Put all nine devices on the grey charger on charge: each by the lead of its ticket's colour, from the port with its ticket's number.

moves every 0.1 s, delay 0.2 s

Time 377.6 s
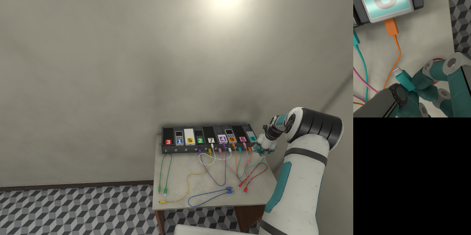C543 R620709396496600505525506403020t500528599i513496632m509510635r492510635l488496633e582584323

R499503509501511501500
hold
hold
hold
hold
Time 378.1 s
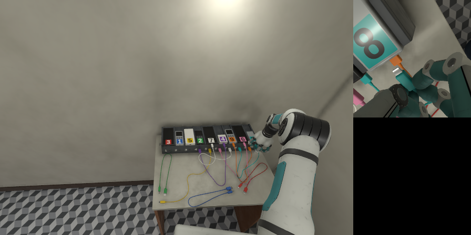C543 R620711401496600507505507400020t500528599i513496632m509510635r492510635l488496633e582588325

R499499504499502499500t500500501
R499499508497503499500
R499499508
R500499505
R500498503
R500497503
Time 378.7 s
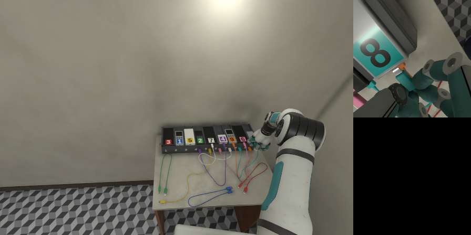C543 R619711404497600504502504400020t500528600i513496632m509510635r492510635l488497633e582592327

R500497504
R499497505
R499497505
R500497506
R500497507
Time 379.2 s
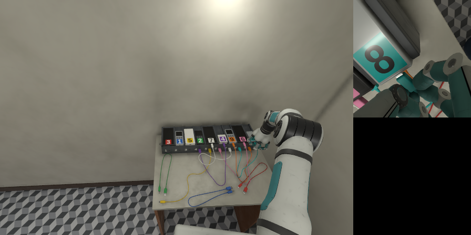C543 R619711406497600504502504400021t500528600i513498632m509511636r492511635l488498632e582593328

R499497507
R499496507
R500496508m497494496
Rr504492495
Ri494499496l507499496
